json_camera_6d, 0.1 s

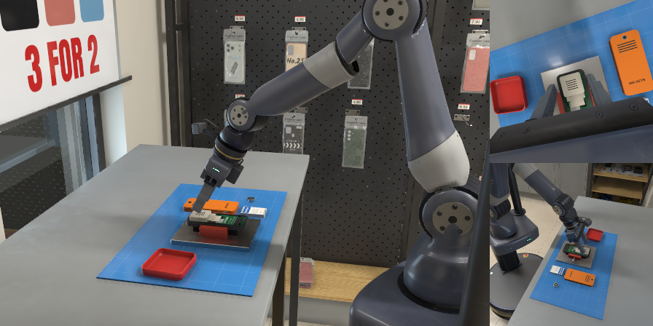R -93 82 1110, -45 81 38, 20 -32 92, 53. Camera 518, 0 -95 -32
{"arm": {"position": [-0.093, 0.082, 1.110], "rotation": [-0.871, -0.490, 0.022, 0.204, -0.321, 0.925], "gripper": 0.053}}

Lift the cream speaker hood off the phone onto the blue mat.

{"arm": {"position": [-0.095, 0.083, 1.109], "rotation": [-0.868, -0.497, 0.022, 0.205, -0.318, 0.926], "gripper": 0.053}}
